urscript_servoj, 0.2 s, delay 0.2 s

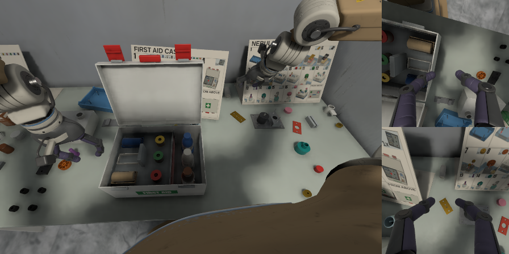R joints 125 60 -127 115 -66 -19 -109, 462 -433 189, 51 -17 -84, -34 -94 -2, 41, tips 0 -29 146, 0 28 147. L joints 118 18 -114 105 -69 20 80, 380 171 175, 0 1 -100, 8 100 1, 40, tips 0 29 146, 0 -28 147. Torso joints 552. Base. Camera 88 -30 564, 56 -23 -80, -38 -92 0
servoj([2.1790, 1.0521, -2.2128, 2.0152, -1.1483, -0.3250, -1.9047]) # right
rq_move(173) # right
set_thumb([0.000, -0.029, 0.146]) # right
set_index([0.000, 0.028, 0.147]) # right
servoj([2.0512, 0.3208, -1.9926, 1.8258, -1.2075, 0.3569, 1.3967]) # left
rq_move(174) # left
set_thumb([0.000, 0.029, 0.146]) # left
set_index([0.000, -0.028, 0.147]) # left
set_torso([0.552])
set_base([0.000, 0.000, 0.0000])

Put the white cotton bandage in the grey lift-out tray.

servoj([1.8944, 1.0073, -2.1411, 1.7138, -0.9184, -0.3639, -2.1526]) # right
rq_move(174) # right
servoj([2.0518, 0.3229, -1.9923, 1.8287, -1.2077, 0.3572, 1.3974]) # left
set_index([0.000, -0.027, 0.146]) # left
